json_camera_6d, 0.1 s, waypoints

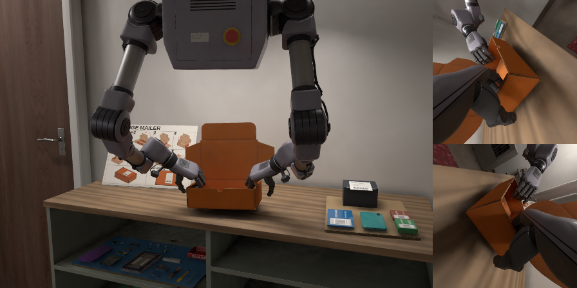R 161 178 1524, 7 77 63, -97 -10 22, 35, tips 15 15 124, 22 64 123, 5 66 121, -13 66 118, -35 80 109. L -90 174 1560, 15 77 61, -98 4 20, 40, tips 15 -14 124, 23 -77 125, 5 -62 120, -12 -62 118, -35 -80 110. Base. Camera 498, -1 -99 -17
{"right": {"position": [0.161, 0.178, 1.524], "rotation": [-0.233, 0.631, -0.740, -0.970, -0.096, 0.224], "gripper": 0.035, "thumb": [0.015, 0.015, 0.124], "index": [0.022, 0.064, 0.123], "middle": [0.005, 0.066, 0.121], "ring": [-0.013, 0.066, 0.118], "little": [-0.035, 0.080, 0.109]}, "left": {"position": [-0.090, 0.174, 1.560], "rotation": [-0.132, 0.632, -0.763, -0.979, 0.036, 0.199], "gripper": 0.040, "thumb": [0.015, -0.014, 0.124], "index": [0.023, -0.077, 0.125], "middle": [0.005, -0.062, 0.120], "ring": [-0.012, -0.062, 0.118], "little": [-0.035, -0.080, 0.110]}, "base": [0.000, 0.000, 0.000]}

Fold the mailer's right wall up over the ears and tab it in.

{"right": {"position": [0.165, 0.121, 1.469], "rotation": [-0.291, 0.432, -0.853, -0.956, -0.097, 0.277], "gripper": 0.043, "thumb": [0.015, 0.015, 0.124], "index": [0.023, 0.073, 0.124], "middle": [0.005, 0.073, 0.123], "ring": [-0.013, 0.067, 0.119], "little": [-0.035, 0.080, 0.109]}, "left": {"position": [-0.110, 0.113, 1.536], "rotation": [-0.145, 0.432, -0.890, -0.982, 0.044, 0.182], "gripper": 0.046, "thumb": [0.015, -0.014, 0.124], "index": [0.024, -0.079, 0.125], "middle": [0.005, -0.071, 0.123], "ring": [-0.012, -0.064, 0.118], "little": [-0.034, -0.080, 0.110]}, "base": [0.000, 0.000, 0.001]}
